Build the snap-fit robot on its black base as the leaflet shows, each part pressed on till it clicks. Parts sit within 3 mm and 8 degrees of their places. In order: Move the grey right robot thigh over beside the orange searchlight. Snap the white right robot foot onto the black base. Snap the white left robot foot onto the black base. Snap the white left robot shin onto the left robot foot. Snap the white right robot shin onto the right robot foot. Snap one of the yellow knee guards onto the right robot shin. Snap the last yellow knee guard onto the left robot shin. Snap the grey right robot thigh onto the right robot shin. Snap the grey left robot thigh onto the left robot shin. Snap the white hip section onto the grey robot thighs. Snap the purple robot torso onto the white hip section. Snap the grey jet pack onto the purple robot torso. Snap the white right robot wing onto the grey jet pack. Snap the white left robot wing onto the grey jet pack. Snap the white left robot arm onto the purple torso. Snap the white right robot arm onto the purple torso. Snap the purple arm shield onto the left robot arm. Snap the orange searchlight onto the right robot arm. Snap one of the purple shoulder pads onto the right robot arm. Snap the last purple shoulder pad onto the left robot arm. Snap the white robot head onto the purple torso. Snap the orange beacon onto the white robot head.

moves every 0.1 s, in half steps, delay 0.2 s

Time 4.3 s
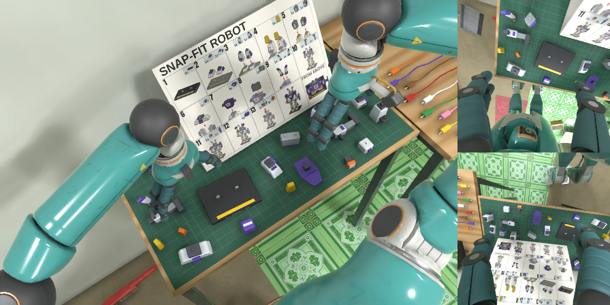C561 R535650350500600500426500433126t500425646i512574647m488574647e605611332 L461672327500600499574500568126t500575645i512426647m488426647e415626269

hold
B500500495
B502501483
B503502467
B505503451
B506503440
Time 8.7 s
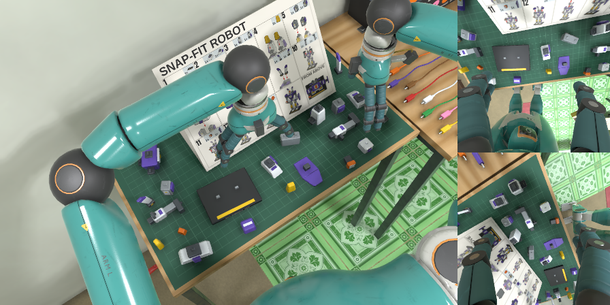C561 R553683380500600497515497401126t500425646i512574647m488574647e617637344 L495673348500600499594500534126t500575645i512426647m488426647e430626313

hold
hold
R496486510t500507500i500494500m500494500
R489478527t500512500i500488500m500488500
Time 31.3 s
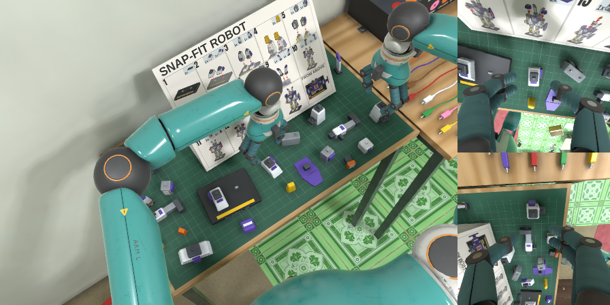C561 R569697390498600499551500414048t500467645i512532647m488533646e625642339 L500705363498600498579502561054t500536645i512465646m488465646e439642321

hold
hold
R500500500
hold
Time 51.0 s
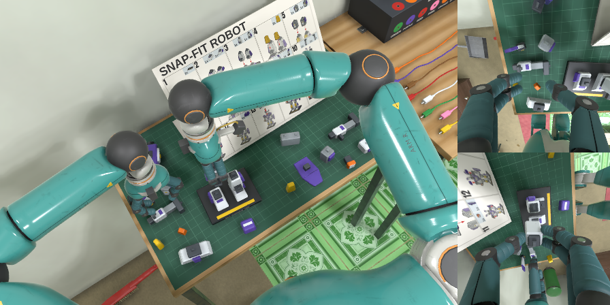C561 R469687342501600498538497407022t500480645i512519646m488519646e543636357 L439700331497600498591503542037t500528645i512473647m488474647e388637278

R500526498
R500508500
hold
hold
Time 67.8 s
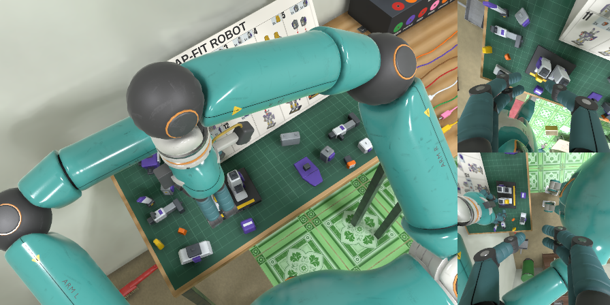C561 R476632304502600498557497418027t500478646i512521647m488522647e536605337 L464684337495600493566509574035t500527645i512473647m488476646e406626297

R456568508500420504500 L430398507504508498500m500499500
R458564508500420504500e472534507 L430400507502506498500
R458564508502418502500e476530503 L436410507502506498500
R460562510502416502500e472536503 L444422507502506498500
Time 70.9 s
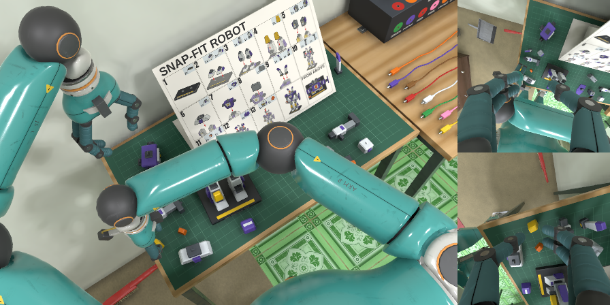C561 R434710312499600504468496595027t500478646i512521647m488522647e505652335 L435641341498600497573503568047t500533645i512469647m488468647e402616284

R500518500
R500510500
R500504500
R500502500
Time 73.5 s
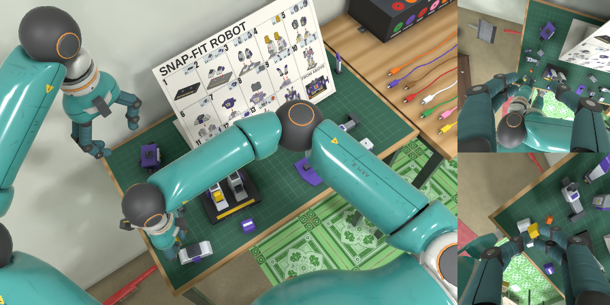C561 R450703309499600504506496600006t500488645i512515647m488506644e514648344 L435641341498600497573503568049t500534645i512468647m488468647e402616284

R571480517498580498500e556476533
R565482529498580498500e561476531
R560482539498580498500
R554480550498580498500
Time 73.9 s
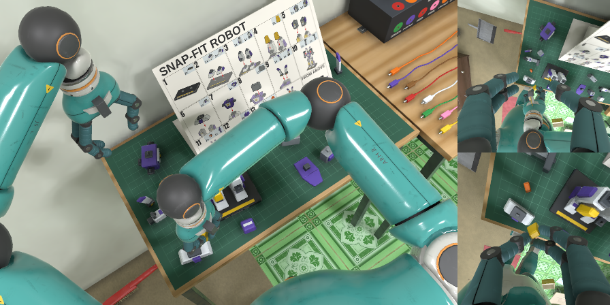C561 R466699311501600503560497580006t500487645i512515647m488506644e526644352 L435641341498600497573503568049t500534645i512468647m488468647e402616284

R551480560500578498500
R547484566500574498500
R541492568500568498500
R535500566500556498500
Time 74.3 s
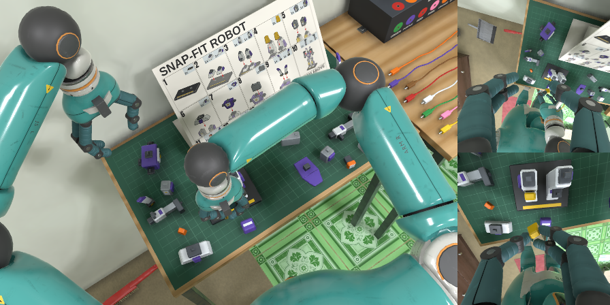C561 R477695323502600501595498532006t500487645i512515647m488506644e541640358 L435641341498600497573503568049t500534645i512468647m488468647e402616284

R518514551500534498500
R503524532
R497518516502502498500
hold
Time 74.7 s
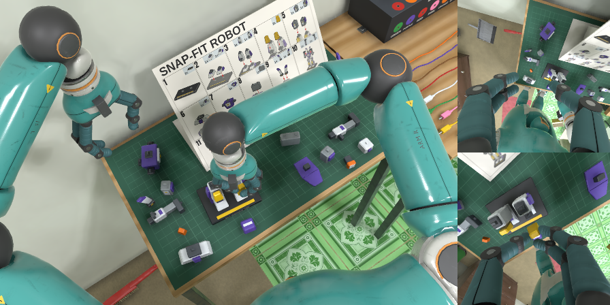C561 R483696335503600500600497499006t500487645i512515647m488506644e552640361 L435641341498600497573503568049t500534645i512468647m488468647e402616284

R498500500
hold
hold
R492504506502502496500
R487506513504506494500
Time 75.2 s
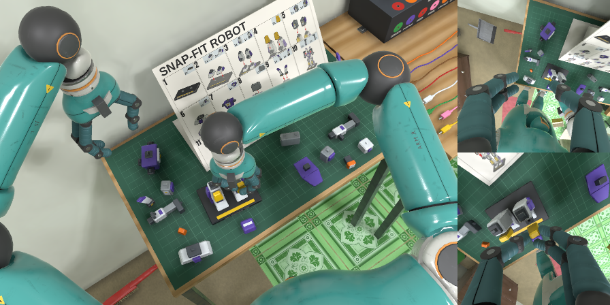C561 R483698337504600501600496498006t500487645i512515647m488506644e552641361 L435641340498600497573503568049t500534645i512468647m488468647e402616284

R489508513504506494500
R492508508504502496500
R496510504502500498500
R500512502
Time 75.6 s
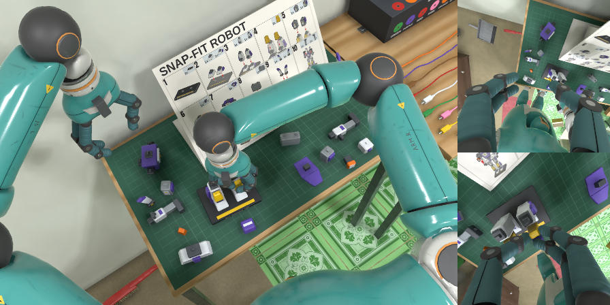C561 R481699339508600502600493495006t500487645i512515647m488506644e549641361 L435641341498600497573503568049t500534645i512468647m488468647e402616284

R500514500
R500512500
hold
R500504500i500489496
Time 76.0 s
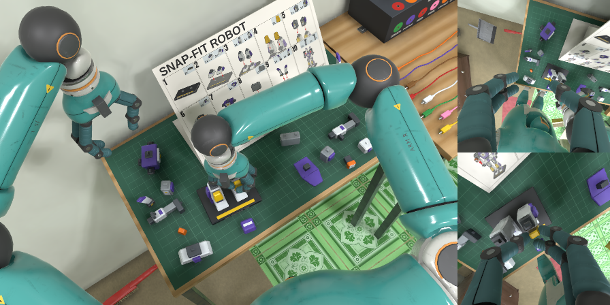C561 R481701339509600503600492495006t500487645i512515647m488506644e548643361 L435641341498600497573504568049t500534645i512468647m488468647e402616284

hold
hold
R500510500t500512495i500484494m500495498
R500516500t500519490i500478490m500489495
R500518502t500519490i500477490
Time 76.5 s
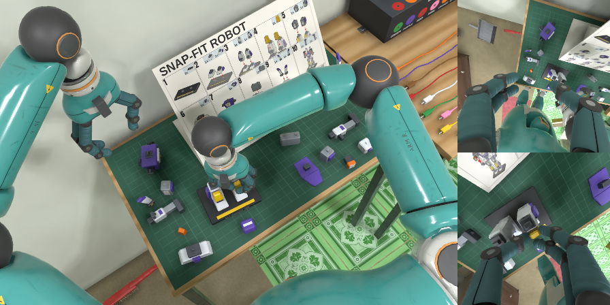C561 R481702339508600503600492495005t500488644i512515646m488506644e548643361 L435641340498600497573503568049t500534645i512468647m488468647e402616284

R502520502
R502520500t500516493i500475489
hold
Rt500518491i500478492
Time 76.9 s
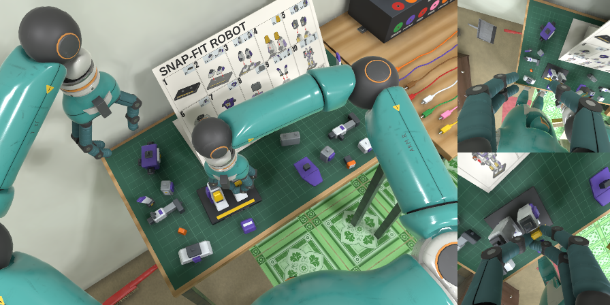C561 R480703339508600503600492495000t500491643i512516646m488499641e548643361 L435641340498600497573503568049t500534645i512468647m488468647e402616284

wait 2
R502510502t500509496i500488497m500498499
R502502500t500499500i500499500m500499500e500496500
R500502500t500498500i500501500m500502500e502492498
Rt500498500i500502500m500503500e500500500
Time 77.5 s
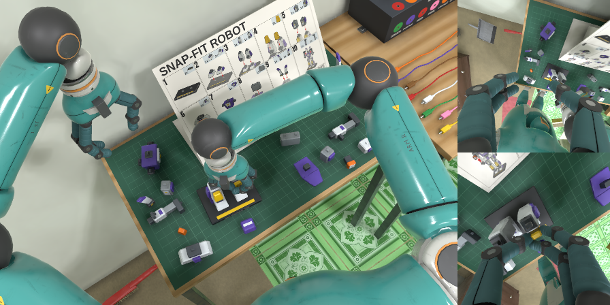C561 R480702339508600504600492495000t500491643i512517646m488499641e547643361 L435641340498600497573503568049t500534645i512468647m488468647e402616284

Rt500497500i500503499m500505500
R502496500t500491501i500507500m500515503 L504498502
R504482498t500484502i500512500m500520505 L518492505
R508464496t500487502i500508501m500519505 L536490508e521484511
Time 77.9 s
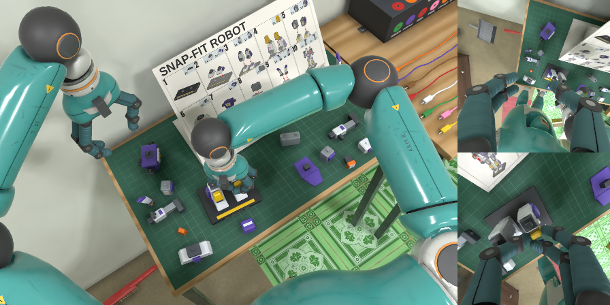C561 R480703339509600503600492495005t500488643i512519647m488501641e547643360 L435641340498600497573504568049t500534645i512468647m488468647e402616284

R531446487t500492501i500502500m500514503 L567512515502500500500e527486523
R555432477 L591540524e532498537
R575428471m500505501 L603558527e538506548
R583428468 L605560527e542508550
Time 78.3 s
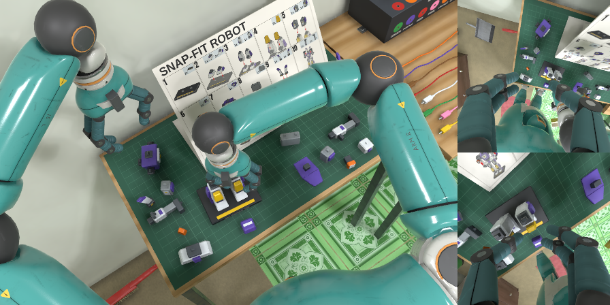C561 R483695338508600503600492495034t500474645i512528647m488521646e550639360 L443641342498600497574503568049t500534645i512468647m488467647e406614287

R587428466 L605560525e548510552
R588428464 L603562525e554512552
R588430464 L603564525e560514551
R587430466 L603562527
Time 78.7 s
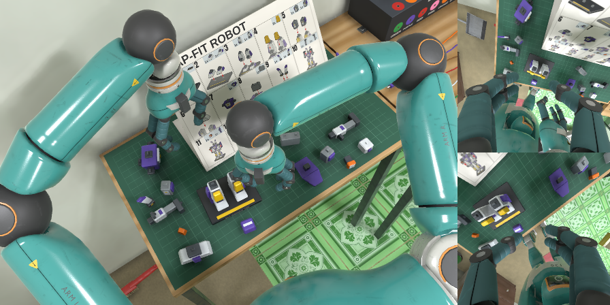C561 R500679331508600503600492495036t500473645i512526647m488525647e565629359 L465654348498600497573503568049t500534645i512468647m488467647e416615298

R589430466 L603562527
R587430466 L603564527502500500500
R577438470 L601564525
R567448473e557476469 L601564525
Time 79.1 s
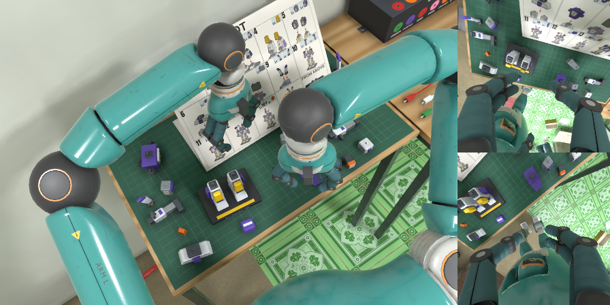C561 R520664323508600503600492495036t500473645i512526647m488526647e581622354 L488668353498600497573503568049t500534645i512468647m488467647e430619309

R551462480 L601566525
R535472486 L601566525
R518486493 L599566525
R504494498 L597568526
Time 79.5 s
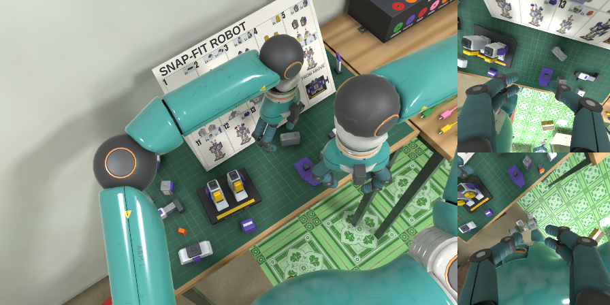C561 R534652318508600503600492495036t500473645i512526647m488526647e594617348 L511682359498600498573503568049t500534645i512468647m488467647e450626318

L585566522
L571562517
L543552512
L518544505
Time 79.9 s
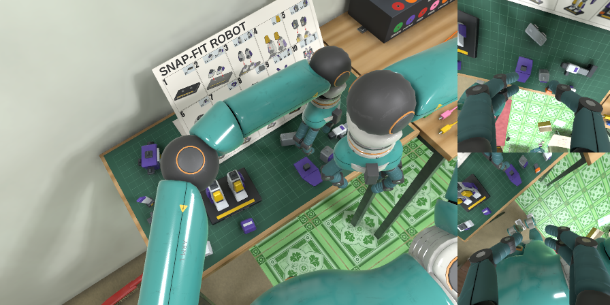C561 R537650317508600503600492495036t500473645i512526647m488526647e595617347 L531696363498600497573504568049t500534645i512468647m488467647e472636321

L504524502502500500500
L502508500
L500500500
hold
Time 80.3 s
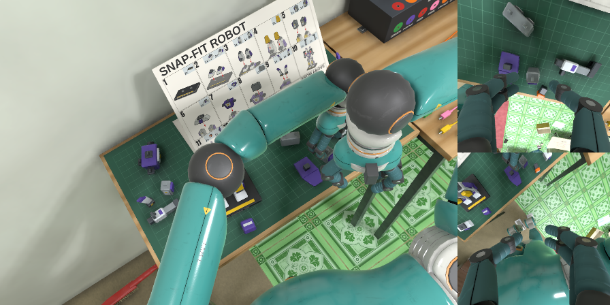C561 R536650317508600503600492495036t500473645i512526647m488526647e595617347 L537706365498600498574503568049t500534645i512468647m488467647e479643321

hold
Rt500495500i500504500m500505500 L500516498500502500500t500496500i500504500m500504500
Rt500488500i500511500m500512500 L500532496498502500500i500505500m500505500
L500538496t500496500i500505500m500505500
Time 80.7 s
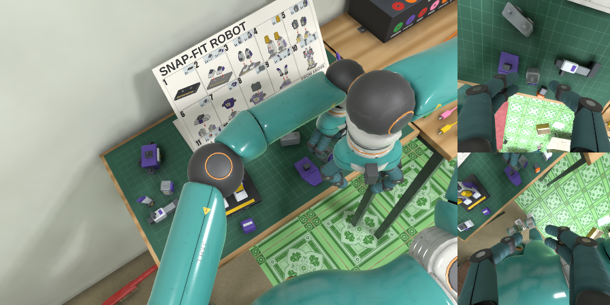C561 R536650317508600503600492495036t500473645i512526647m488526647e595617347 L537706365498600498574503568049t500534645i512468647m488467647e478643321

L500534498t500496500i500505500m500505500
Rt500497500 L500526498t500496500i500505500m500505500
L500516500t500496500i500505500m500505500
Lt500496500i500505500m500505500
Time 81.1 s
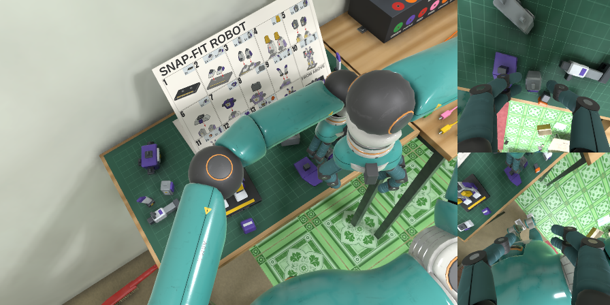C561 R536650317508600503600492495057t500462645i512536647m488536647e595617347 L537714364498600497574503567038t500529645i512474647m488473647e478646322

L502502500t500496500i500505500m500505500
Lt500496500i500505500m500505500
L500500500t500496500i500505500m500505500
Lt500496500i500505500m500505500
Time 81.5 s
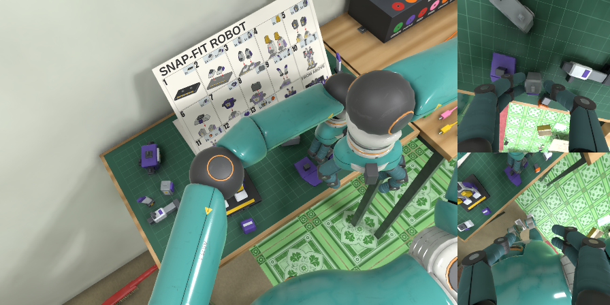C561 R536650317508600503600492495058t500461645i512537646m488537647e595617347 L537715364498600497574503567028t500524645i512479647m488479647e478648322

Lt500501500i500505500m500505500
Lt500498499i500502499m500502499
Lt500494498i500504498m500504498
Lt500489497i500505498m500505498
Lt500489497m500506498
